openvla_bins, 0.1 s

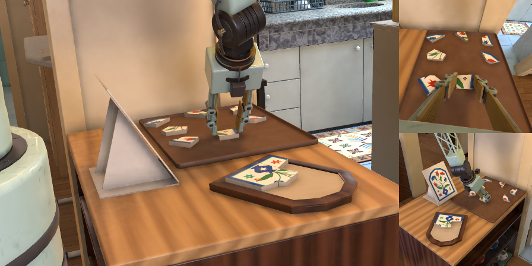R 70 -25 1429, -4 61 79, 98 -12 13, 54. Camera 439, -7 -95 -29

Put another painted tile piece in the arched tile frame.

128 123 127 128 128 128 58
